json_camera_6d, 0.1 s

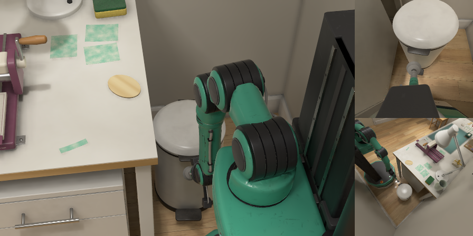R 39 177 1882, -18 10 98, 96 -20 20, 40. Camera 1880, 0 -66 -75
{"arm": {"position": [0.039, 0.177, 1.882], "rotation": [-0.218, -0.974, 0.062, 0.959, -0.202, 0.196], "gripper": 0.040}}

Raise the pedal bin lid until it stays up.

{"arm": {"position": [0.039, 0.188, 1.895], "rotation": [-0.218, -0.974, 0.062, 0.959, -0.202, 0.196], "gripper": 0.040}}
